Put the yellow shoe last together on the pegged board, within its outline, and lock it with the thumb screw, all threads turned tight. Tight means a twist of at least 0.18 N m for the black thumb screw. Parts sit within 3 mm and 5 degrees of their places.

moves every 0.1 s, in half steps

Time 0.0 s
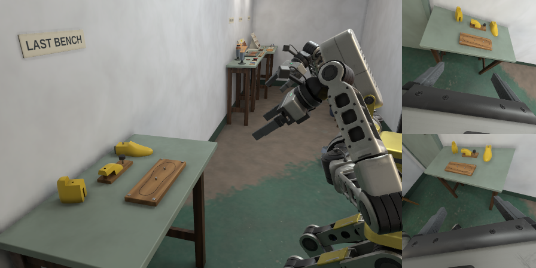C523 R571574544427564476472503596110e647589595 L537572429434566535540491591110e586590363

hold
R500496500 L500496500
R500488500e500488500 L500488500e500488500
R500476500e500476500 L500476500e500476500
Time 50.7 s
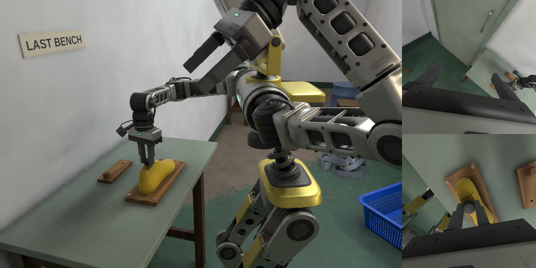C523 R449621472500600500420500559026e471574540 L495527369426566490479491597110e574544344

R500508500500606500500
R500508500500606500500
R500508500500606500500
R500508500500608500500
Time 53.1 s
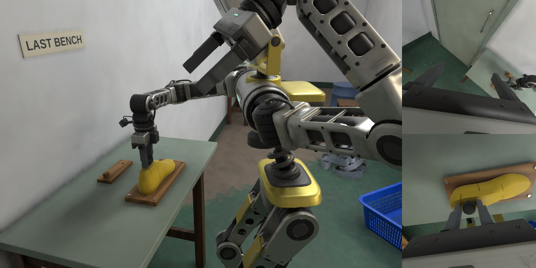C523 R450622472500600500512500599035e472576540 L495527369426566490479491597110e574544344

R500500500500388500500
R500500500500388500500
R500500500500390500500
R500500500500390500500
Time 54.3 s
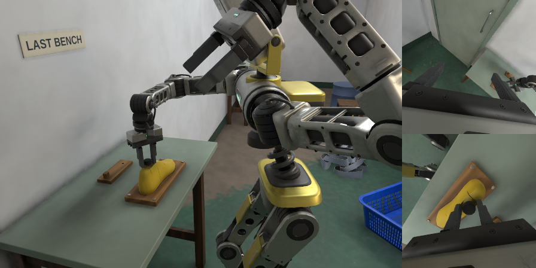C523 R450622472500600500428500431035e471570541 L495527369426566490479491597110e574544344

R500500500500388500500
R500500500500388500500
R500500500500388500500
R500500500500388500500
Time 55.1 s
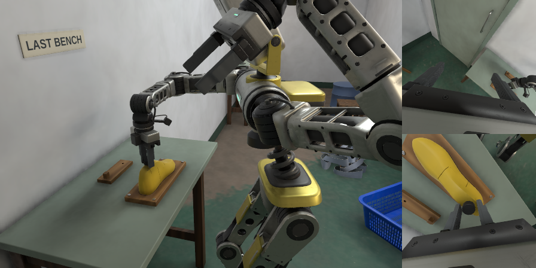C523 R450622472500600500573500432035e471568541 L495527369426566490479491597110e574544344

R500500500500480500500
R500500500500562500500
R500500500500604500500
R500500500500612500500
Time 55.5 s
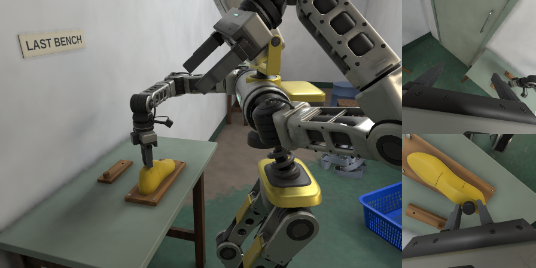C523 R450622472500600500548500412035e471568541 L495527369426566490479491597110e574544344

R500500500500612500500
R500502500500612500500
R501502498500612500500
R500502500500612500500
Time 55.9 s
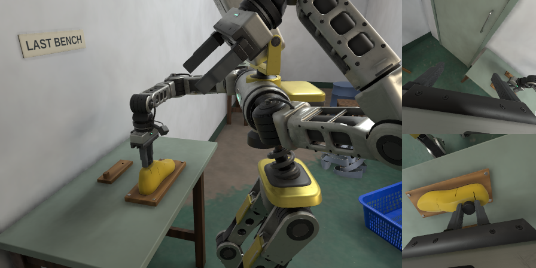C523 R450622472500600500459500409026e471570541 L495527369426566490479491597110e574544344

R500502500500612500500
R500502500500612500500
R500502500500612500500
R500502500500614500500
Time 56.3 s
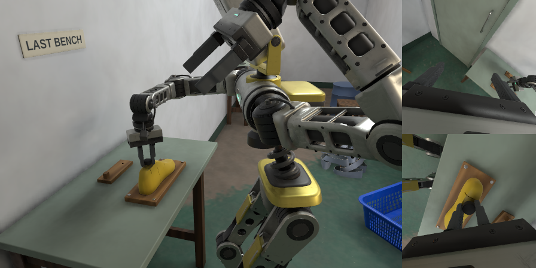C523 R450622472500600500405500468026e471571540 L495527369426566490479491597110e574544344

R500502500500614500500
R500502500500612500500
R500502500500612500500
R500502500500612500500
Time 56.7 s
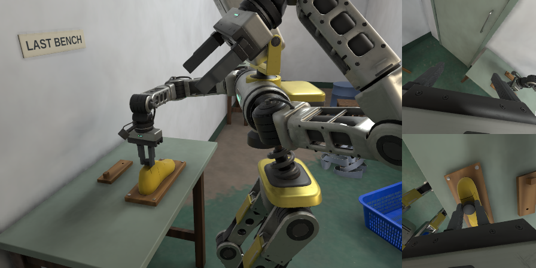C523 R449622472500600500412500548026e471573540 L495527369426566490479491597110e574544344

R500502500500612500500
R500502500500612500500
R500502500500614500500
R501502498500614500500
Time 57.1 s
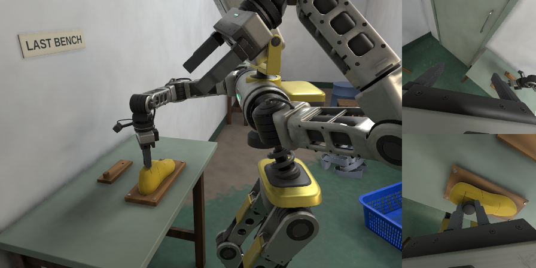C523 R449622472500600500466500594026e471575540 L495527369426566490479491597110e574544344

R501502498500612500500
R501502498500612500500
R500502500500612500500
R500502500500612500500
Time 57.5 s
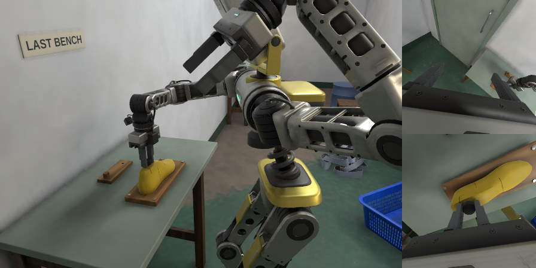C523 R449622472500600500554500584026e472577540 L495527369426566490479491597110e574544344

R501502498500612500500
R501502498500612500500
R501502498500612500500
R501502498500606500500
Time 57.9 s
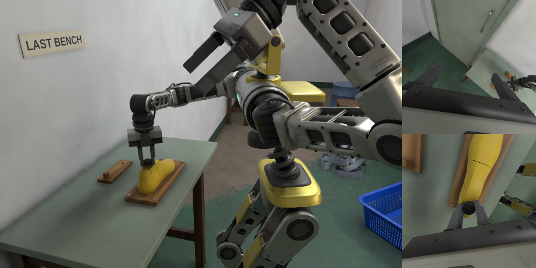C523 R449622472500600500598500518026e472580539 L495527369426566490479491597110e574544344

R501502498500568500500
hold
hold
hold
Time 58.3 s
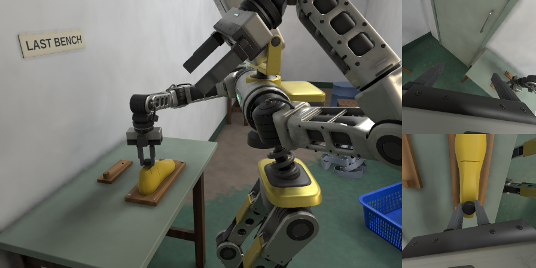C523 R449622472500600500600500498026e472581539 L495527369426566490479491597110e574544344

R501502498500454500510
R501502498500408500509
R500500500500388500500
R499498502500388500500
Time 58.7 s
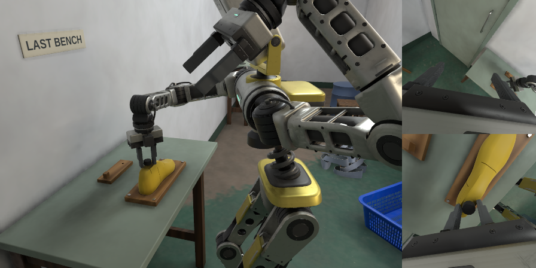C523 R450623472500600500588500548035e472579539 L495527369426566490479491597110e574544344

R500498500500388500500
R500500500500388500500
R500500500500388500500
R500500500500388500500
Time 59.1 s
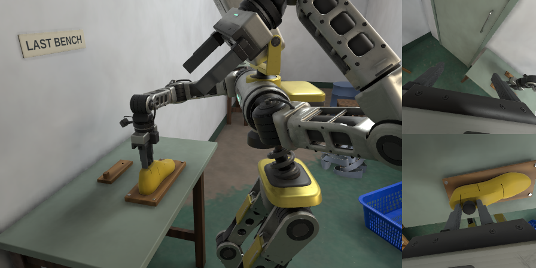C523 R450623472500600500524500597035e472576540 L495527369426566490479491597110e574544344

R500500500500386500500
R500500500500386500500
R499500502500388500500
R500500500500388500500
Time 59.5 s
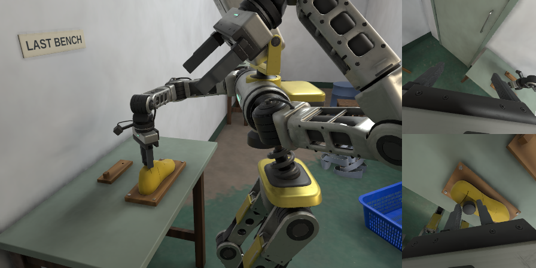C523 R450623472500600500437500578035e471574540 L495527369426566490479491597110e574544344

R500500500500388500500
R500500500500388500500
R500500500500388500500
R500500500500388500500
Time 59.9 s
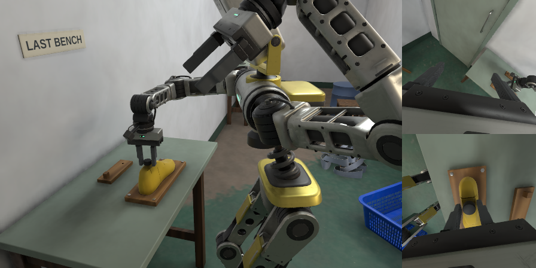C523 R450623472500600500400500507035e471572541 L495527369426566490479491597110e574544344

R500500500500388500500
R500500500500388500500
R500500500500388500500
R500500500500386500500
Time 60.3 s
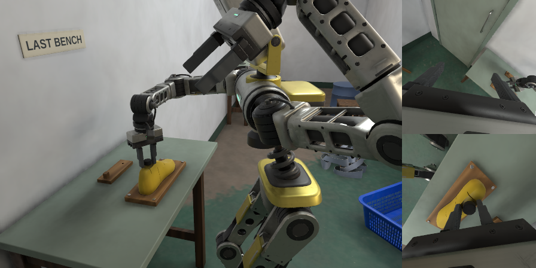C523 R450623472500600500427500431035e471570541 L495527369426566490479491597110e574544344

R500500500500386500500
R500500500502388501500
R500500500502388501500
R500500500501388498500
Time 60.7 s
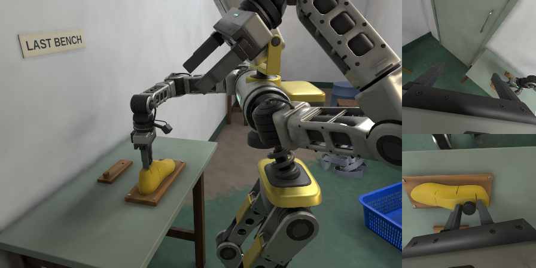C523 R450623472499600500491500400035e471569541 L495527369426566490479491597110e574544344

R500500500501388498500
R500500500500388500500
R500500500500388500500
R500500500500402500465
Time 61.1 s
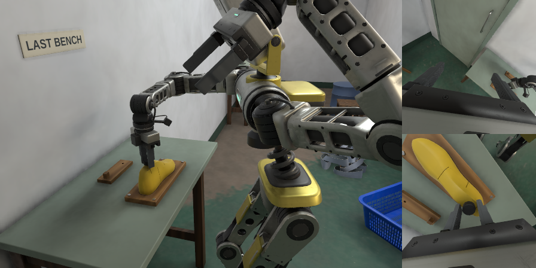C523 R450623472500600500573500432033e471568541 L495527369426566490479491597110e574544344

R500500500500478500500
R501500498500562500500
R501500498500604500500
R500500500500612500500
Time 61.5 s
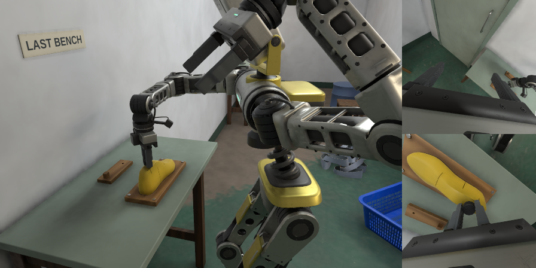C523 R450623472500600500539500408026e471568541 L495527369426566490479491597110e574544344

R500500500500612500500
R500500500500612500500
R500500500500612500500
R500500500500614500500
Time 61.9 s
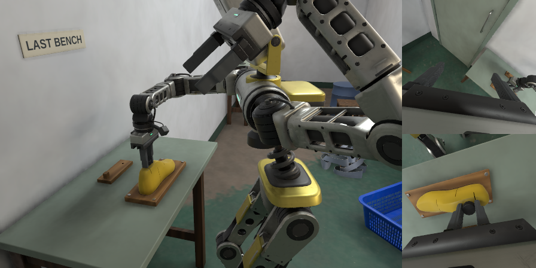C523 R450623472500600500459500409026e471569541 L495527369426566490479491597110e574544344

R500500500500614500500
R500500500500612500500
R500500500500612500500
R500500500500612500500
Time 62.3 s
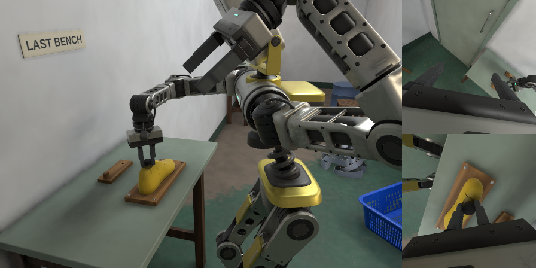C523 R450623472500600500405500468026e471571541 L495527369426566490479491597110e574544344

R500500500500612500500
R500500500500612500500
R500500500500612500500
R500500500500614500500
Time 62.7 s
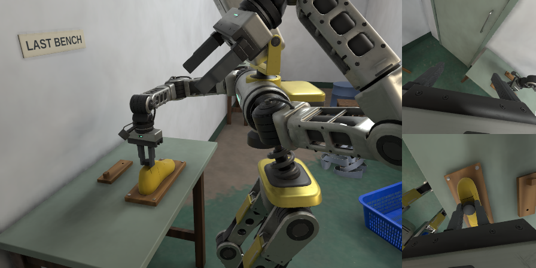C523 R449623472500600500412500547026e471573541 L495527369426566490479491597110e574544344

R502500501500614500500
R502500501500612500500
R502500501500612500500
R501500498500612500500
